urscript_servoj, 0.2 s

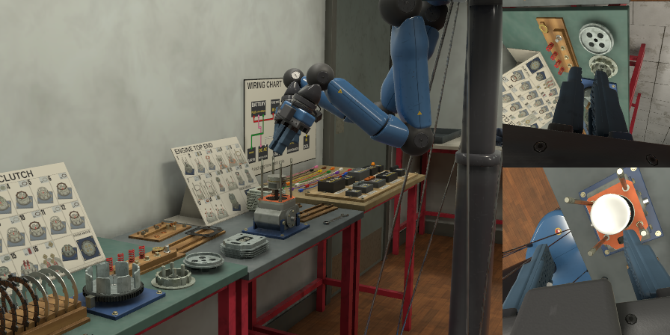R joints -17 18 101 27 -112 -39, 491 11 1084, -6 43 -90, 92 -33 -22, 71. L joints 32 -15 144 0 -97 34, 360 389 1115, 44 27 -85, -84 45 -29, 12. Torso joints 832. Base. Camera -329 1968 1349, 43 -89 -17, -90 -44 0
servoj([-0.3002, 0.3211, 1.7567, 0.4790, -1.9592, -0.6763]) # right
rq_move(61) # right
servoj([0.5542, -0.2609, 2.5055, 0.0016, -1.6965, 0.5945]) # left
rq_move(223) # left
set_torso([0.832])
set_base([0.000, 0.000, 0.0000])

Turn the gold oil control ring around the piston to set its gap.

servoj([-0.4248, 0.3629, 1.7004, 0.2418, -1.9619, -0.8188]) # right
servoj([0.5540, -0.2597, 2.5045, 0.0019, -1.6969, 0.5946]) # left
